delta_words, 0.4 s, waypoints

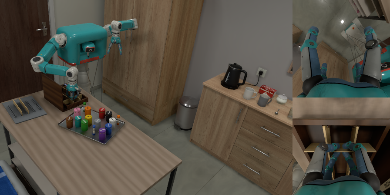R -443 1031 1600, -2 100 -1, -100 -2 -8, 13, tips 0 -14 122, 13 0 122, 0 13 122, -13 0 123. L -176 763 1975, 0 100 0, -67 0 -74, 126, tips 0 73 123, 73 0 123, 0 -73 123, -73 0 123. Base. Camera 1071, 6 51 86, 99 -12 0

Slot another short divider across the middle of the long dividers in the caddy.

R left 12 up 45 away 15 cw 3 open 7t500498501i503500501m500504501r496500500 L right 0 B500500500
